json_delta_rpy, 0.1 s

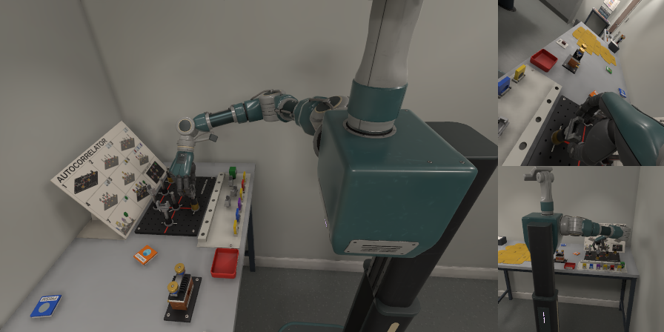R 515 -304 111, -1 3 -100, 11 99 3, 44, tips 15 16 124, 24 77 126, 6 74 125, -10 42 57, -22 41 52. Base. Camera 207 386 698, 10 -81 -57, -99 -9 -5

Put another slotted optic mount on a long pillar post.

{"arm": {"position": {"x": -0.8, "y": -0.6, "z": 11.3}, "rotation": {"roll": -0.2, "pitch": 0.1, "yaw": -2.6}, "grip": 0.49, "ring": {"ring_x": 0.0, "ring_y": -0.2, "ring_z": 1.7}, "little": {"little_x": 0.5, "little_y": -0.7, "little_z": 1.8}}}
